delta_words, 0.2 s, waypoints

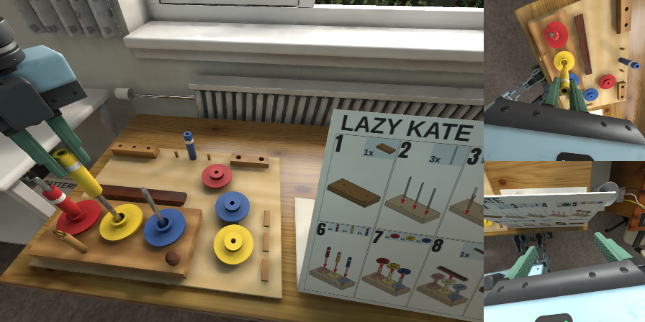R 409 66 99, 0 100 0, 100 0 5, 110. L -227 193 186, 1 100 0, 60 0 80, 19. Base. Head -3 46. Camera 409, 0 72 69, 100 0 0

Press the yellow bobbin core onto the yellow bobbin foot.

R right 0 L down 37 close 11 B500500500
